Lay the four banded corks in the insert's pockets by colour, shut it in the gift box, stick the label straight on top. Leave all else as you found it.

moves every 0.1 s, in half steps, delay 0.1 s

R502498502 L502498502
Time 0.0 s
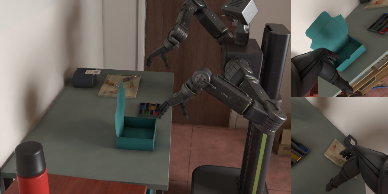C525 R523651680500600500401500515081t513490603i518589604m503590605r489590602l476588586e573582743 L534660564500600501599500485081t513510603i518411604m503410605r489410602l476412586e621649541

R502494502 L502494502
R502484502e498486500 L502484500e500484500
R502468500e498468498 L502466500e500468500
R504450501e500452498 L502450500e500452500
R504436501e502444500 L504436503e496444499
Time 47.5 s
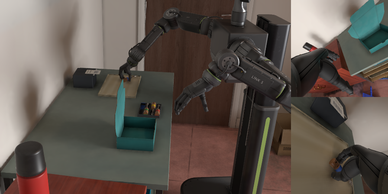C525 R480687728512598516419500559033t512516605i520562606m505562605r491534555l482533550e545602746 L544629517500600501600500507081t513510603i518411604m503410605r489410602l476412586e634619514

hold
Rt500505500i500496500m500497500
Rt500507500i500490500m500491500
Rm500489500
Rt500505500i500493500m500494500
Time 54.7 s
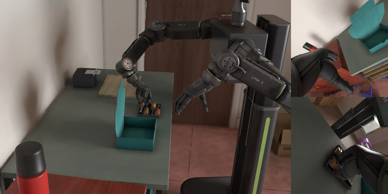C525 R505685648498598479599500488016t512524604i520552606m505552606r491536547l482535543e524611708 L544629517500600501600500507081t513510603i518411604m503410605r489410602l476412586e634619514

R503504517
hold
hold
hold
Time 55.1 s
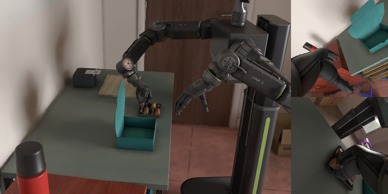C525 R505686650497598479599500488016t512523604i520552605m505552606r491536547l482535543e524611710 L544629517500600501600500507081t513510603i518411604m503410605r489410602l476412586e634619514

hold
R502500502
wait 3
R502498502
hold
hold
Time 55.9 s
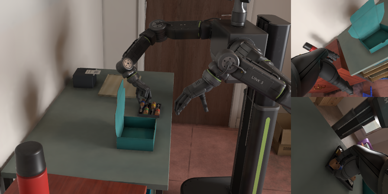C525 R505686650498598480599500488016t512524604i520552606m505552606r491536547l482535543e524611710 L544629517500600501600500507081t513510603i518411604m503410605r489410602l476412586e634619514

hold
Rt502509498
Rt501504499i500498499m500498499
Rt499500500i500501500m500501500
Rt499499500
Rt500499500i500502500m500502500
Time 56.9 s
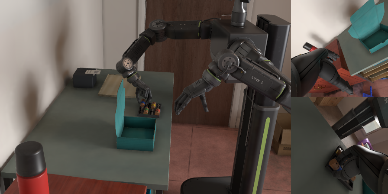C525 R505686650498598480599500488022t511521604i520555606m505555606r491536547l482535543e524611710 L544629517500600501600500507081t513510603i518411604m503410605r489410602l476412586e634619514

Ri500502500m500502500r500499503l500499502
hold
R502488502500502500500r500500502l500500501
R501472504500504500500
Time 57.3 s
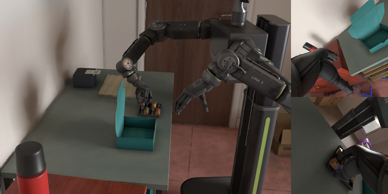C525 R505686650498598480599500488027t512519604i520558606m505559606r491535550l481534545e524611710 L544629517500600501600500507081t513510603i518411604m503410605r489410602l476412586e634619514

R496458511500516500500
R488452520502530500500r500500502l501500501
R478456531502550498500e516474549
R471464537505568497500l500500501e520474558 Le498494500
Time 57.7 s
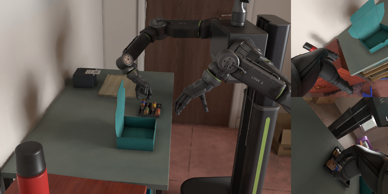C525 R504680651496598480598500480027t512519604i520559606m505559606r491535552l481534546e525608714 L544629517500600501600500507081t513510603i518411604m503410605r489410602l476412586e634619514

R466470545505580497500r500500501l500500501e525476563
R461474548505586497500r500500501l500500501e531478564
R461478548503588496500l500500501e533484565
R461482548503588496500l500500501e536484561
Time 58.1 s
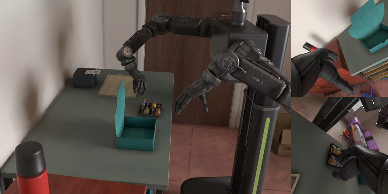C525 R498675657490599486582500443027t512519604i520559606m505559606r491535554l481534548e529604724 L544629517500600501600500507081t513510603i518411604m503410605r489410602l476412586e634619514

R463484546503582496500r500499501e535482555
R468490541501572496500e527484541
R471492536501564496500
R476494530501556496500
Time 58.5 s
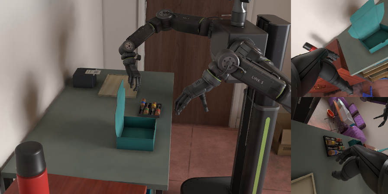C525 R492673665488599493548500412027t512519604i520559606m505559606r491534555l481534549e534601733 L544629517500600501600500507081t513510603i518411604m503410605r489410602l476412586e634619514

R474496534501558496500
R469496537501566496500e525496531
R466496543501576496500e527490531
R464496544499580496500
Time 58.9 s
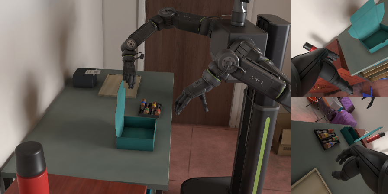C525 R487672670489599498516500401027t512519604i520559606m505559606r491534555l481534549e538600737 L544629517500600501600500507081t513510603i518411604m503410605r489410602l476412586e634619514

R466496543499576496500e520486522
R469498537499570496500e519492520
R472500534499562496500e512494512
R474500532498556498500e510494510
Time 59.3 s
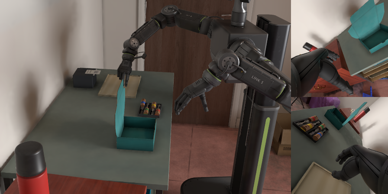C525 R481672677492600502474500404027t512519604i520559606m505559606r491534555l481534549e542598741 L544629517500600501600500507081t513510603i518411604m503410605r489410602l476412586e634619514

R472498534496560497500e510496510
R469498539496570497500e512502512
R464498542496580497500e510514512
R461498548496586497500e510516512
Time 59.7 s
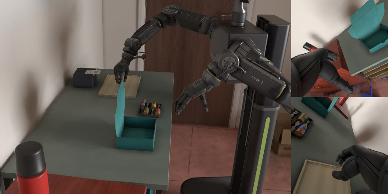C525 R477672683495600503443500418027t512519604i520559606m505559606r491534555l481534549e543597743 L544629517500600501600500507081t513510603i518411604m503410605r489410602l476412586e634619514

R459498550494588497500e503512505
R459498550494588499500
R459496546496584499500
R464496542496576499500
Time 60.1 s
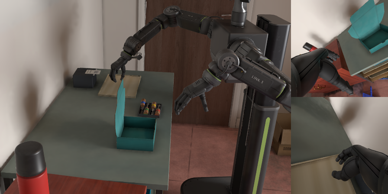C525 R470672690499600502412500453027t512519604i520559606m505559606r491534555l481534549e544599744 L544629517500600501600500507081t513510603i518411604m503410605r489410602l476412586e634619514

R471498536498562500500
R479498527498546500500
R487498518500530502500
R494498509500516502500
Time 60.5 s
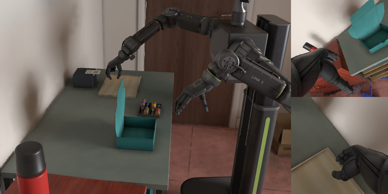C525 R465672696500600500401500488027t512519604i520559606m505559606r491534555l481534549e543601743 L544629517500600501600500507081t513510603i518411604m503410605r489410602l476412586e634619514

hold
hold
hold
hold
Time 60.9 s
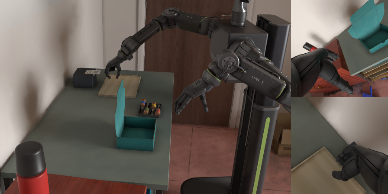C525 R464672697500600500400500495027t512519604i520559606m505559606r491534555l481534549e543601743 L544629517500600501600500507081t513510603i518411604m503410605r489410602l476412586e634619514

B499503499
B495510497
B491519495
B486529492
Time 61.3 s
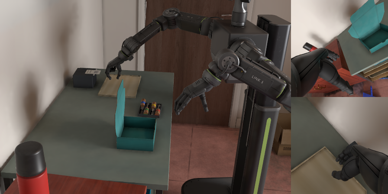C525 R466672696500600500400500496027t512519604i520559606m505559606r491534555l481534549e544601741 L544629516500600500600500507081t513510603i518411604m503410605r489410602l476412586e634619512

R505494495 B482538489
B479545487
B477551486
B475556484
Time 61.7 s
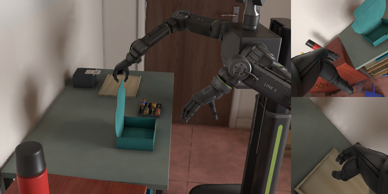C525 R478672684500600500400500499027t512519604i520559606m505559606r491534555l481534549e556601729 L550629501500600501600500504081t513510603i518411604m503410605r489410602l476412586e639619497

B473559483
B472561483
B472561483
B473559483
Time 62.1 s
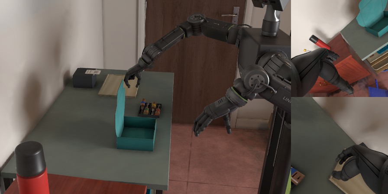C525 R493672666500600500400500504027t512519604i520559606m505559606r491534555l481534549e574601707 L557629480500600501600500498081t513510603i518411604m503410605r489410602l476412586e645619471

B475555484
B477550486
B480544488
B483536490
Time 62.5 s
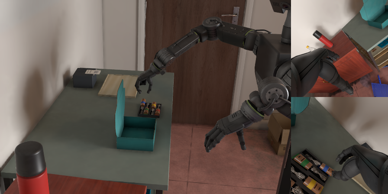C525 R507672648500600500400500509027t512519604i520559606m505559606r491534555l481534549e589601686 L561630460500600501600500494081t513510603i518411604m503410605r489410602l476412586e649619447

B487527492
B491518495
B496509498
hold
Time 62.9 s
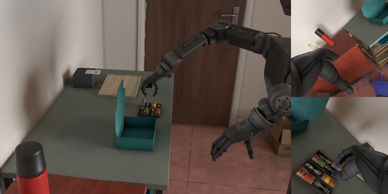C525 R513672640500600500401500511027t512519604i520559606m505559606r491534555l481534549e597601674 L564630450500600501600500492081t513510603i518411604m503410605r489410602l476412586e651618434

hold
hold
R504496499500500500500
hold
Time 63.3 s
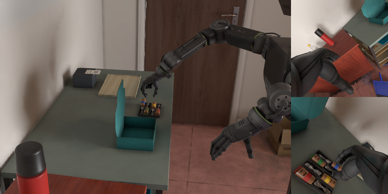C525 R513672641500600500401500511027t512519604i520559606m505559606r491534555l481534549e598601674 L563629451500600501600500492081t513510603i518411604m503410605r489410602l476412586e651619433

hold
hold
hold
R502500500
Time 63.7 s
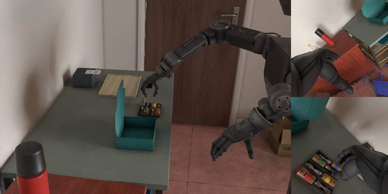C525 R513672641500600500401500511027t512519604i520559606m505559606r491534555l481534549e598601674 L563629451500600501600500492081t513510603i518411604m503410605r489410602l476412586e652619433

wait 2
Ri500502500
Rt500491502i500513500m501506500r500500503l501499501
Rt499473499i500529496m500520499r499504520l501498510
Rt500459490i498542488m499535494r498532540l499510530
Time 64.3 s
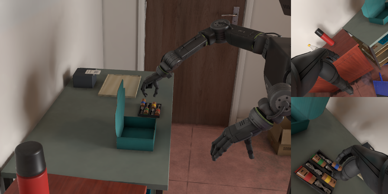C525 R513672641500600500401500511031t512517605i520563606m505560606r491534556l482534549e598601674 L563629451500600501600500492081t513510603i518411604m503410605r489410602l476412586e652619433

Rt499462486i498537485m498539488r496562534l494543536
Rt499475485i498522488m498531486r499570510l492571510
Rt501488491l494557493
Rl498528484
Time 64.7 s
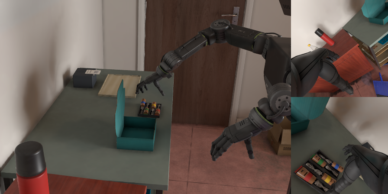C525 R513672641500600500401500511081t511474594i518607592m503603596r488590597l476575589e598601674 L563629451500600501600500492081t513510603i518411604m503410605r489410602l476412586e652619433

Rt501498498i500501499r501507496l500507493
R505502507r500503498l500504495
R513508521
R524518539
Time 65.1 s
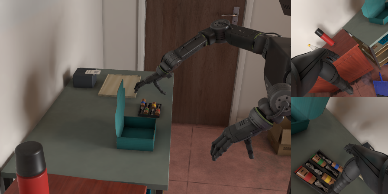C525 R513672641500600500401500511081t513469589i518610590m503610591r490611588l475603573e598601674 L563629451500600501600500492081t513510603i518411604m503410605r489410602l476412586e652619433

R536530559500502500500
R546540573
R547546577
R543548567500502500500
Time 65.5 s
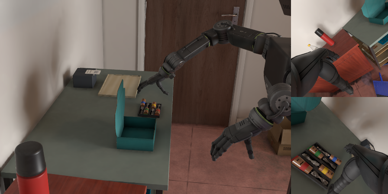C525 R517676649500600500401500512081t512468589i518610590m503610591r489611588l475604571e603603678 L563629451500600501600500492081t513510603i518411604m503410605r489410602l476412586e652619433

R528548546
R518548524
R509544508l500501498e489512494
R504536499e489510494
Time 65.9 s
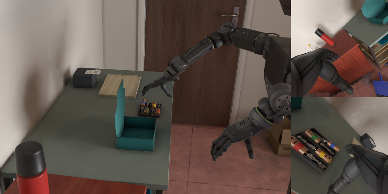C525 R523684657500600500401500513081t512468589i518610590m503610591r489611588l474604571e608606680 L564629451500600501600500492081t513510603i518411604m503410605r489410602l476412586e652619433

R501522492
R500510488
R500502486
R500500486
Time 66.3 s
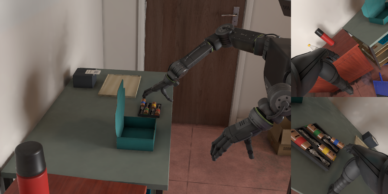C525 R523689656500600500401500513081t512468589i518610590m503610591r489611588l475604572e607608679 L563629451500600501600500492081t513510603i518411604m503410605r489410602l476412586e651619433

R500500486
R500500486
R500500488
R499496492
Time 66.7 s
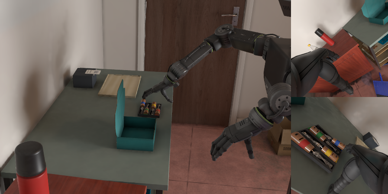C525 R523689654500600500401500513081t512468589i518610590m503610591r489611588l475604572e606608679 L563629451500600501600500492081t513510603i518411604m503410605r489410602l476412586e651619433

R500492498
R502484500
R502470502
R497456495
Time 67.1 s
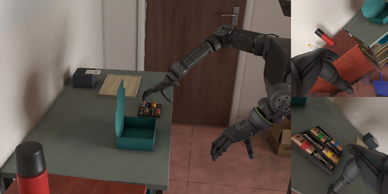C525 R522688653500600500401500513081t512468589i518610590m503610591r489611588l475604571e606608679 L563629451500600501600500492081t513510603i518411604m503410605r489410602l476412586e651619433

R487442483
R475436467
R463438455
R460446452e460472475
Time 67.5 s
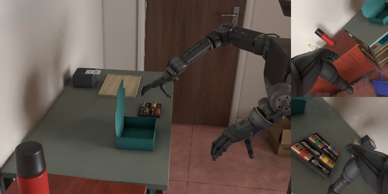C525 R521680651500600500401500513081t512468589i518610590m503610591r489611588l475604571e606605679 L564629451500600501600500492081t513510603i518411604m503410605r489410602l476412586e651619433

R465456457
R475468469
R487482481
hold
